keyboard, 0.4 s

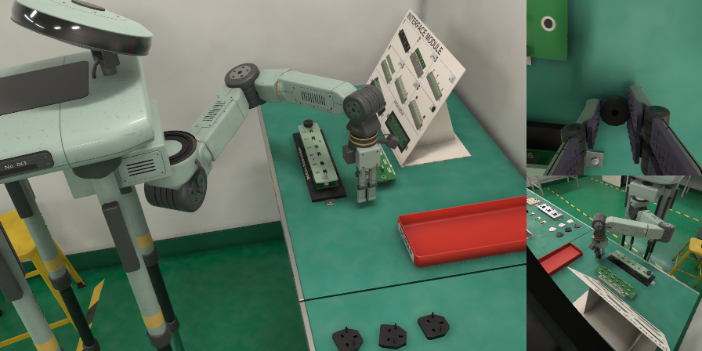R 149 901 1120, -1 100 0, 22 0 -97, 25. Base. Camera 939, -7 59 80, 99 11 0

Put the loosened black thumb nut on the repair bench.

> d1 f13 e7 x9
